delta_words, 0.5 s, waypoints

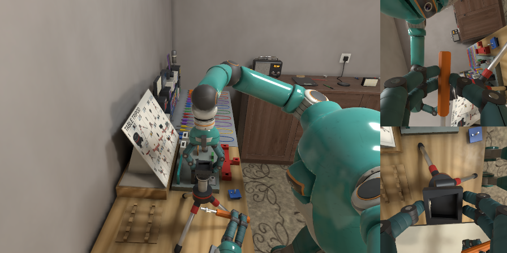R 50 488 650, 3 100 2, 100 -3 -7, 52, tips 0 -35 144, 12 35 146, -12 34 146. L 128 539 485, 33 -10 94, -26 94 19, 11, tips 0 15 145, 12 -13 146, -12 -12 146. Base. Camera 747, 1 47 88, 100 -1 0

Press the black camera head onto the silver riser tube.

R right 0 tipaway 0 open 11t500494501i500505500m500505500 L right 0 close 11t500467481i500525488m500527485 B500500500
